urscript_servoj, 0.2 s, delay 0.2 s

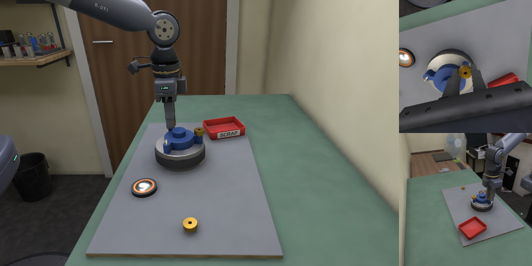R joints 3 46 69 0 64 13, 594 -25 96, 1 0 -100, 28 96 1, 24. Torso joints 480. Camera 496 -613 365, 25 85 -46, 95 -30 -3
servoj([0.0495, 0.8006, 1.2091, 0.0050, 1.1229, 0.2320])
rq_move(200)
set_torso([0.480])

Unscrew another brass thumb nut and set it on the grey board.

servoj([0.0491, 0.7964, 1.2090, 0.0022, 1.1262, -0.6423])
rq_move(228)
